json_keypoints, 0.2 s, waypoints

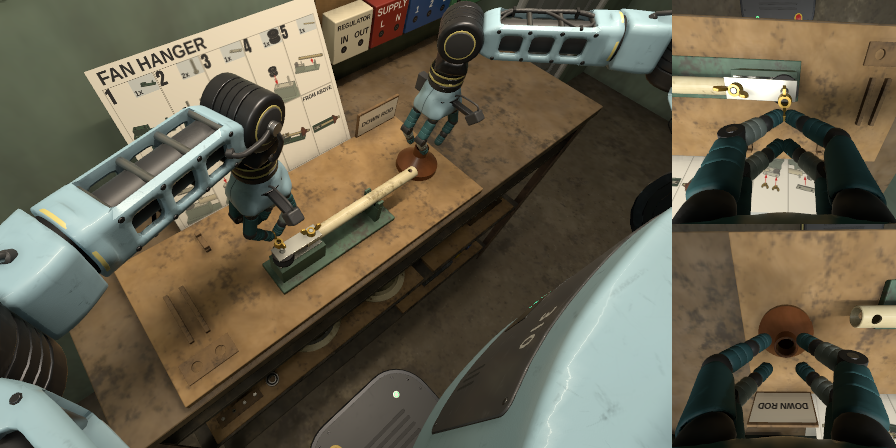R 449 -335 96, 0 -1 -100, 3 100 -1, 25, tips 19 -21 131, 19 21 131, -19 21 131, -19 -21 131. L 457 40 130, 0 0 -100, 0 100 0, 0, tips 19 7 130, 19 -7 131, -19 -6 130, -19 5 130. Base. Camera 161 178 625, 39 -38 -84, -64 -76 5
{"right": {"points": [448.2, -333.7, 215.6, 447.9, -357.5, 95.9, 449.2, -312.4, 95.4], "thumb": [18.6, -20.6, 131.1], "index": [18.6, 20.8, 131.2], "middle": [-18.6, 21.0, 131.3], "ring": [-18.6, -21.0, 131.2]}, "left": {"points": [456.3, 40.2, 250.2, 456.6, 49.9, 130.1, 456.6, 29.9, 130.2], "thumb": [18.6, 7.0, 130.3], "index": [18.6, -6.6, 131.0], "middle": [-18.6, -5.7, 129.9], "ring": [-18.6, 5.0, 130.0]}, "base": [0.0, 0.0, 0.000]}

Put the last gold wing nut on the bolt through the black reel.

{"right": {"points": [448.3, -333.7, 215.6, 448.0, -357.6, 95.8, 449.3, -312.4, 95.3], "thumb": [18.6, -20.8, 131.2], "index": [18.6, 20.8, 131.5], "middle": [-18.6, 21.4, 131.6], "ring": [-18.6, -21.3, 131.3]}, "left": {"points": [450.1, 39.8, 245.7, 450.0, 49.7, 125.7, 450.0, 29.7, 125.7], "thumb": [18.6, -4.9, 124.2], "index": [18.6, 12.9, 120.2], "middle": [-18.6, 10.3, 120.8], "ring": [-18.6, -11.1, 120.9]}, "base": [-0.1, 0.1, 0.000]}
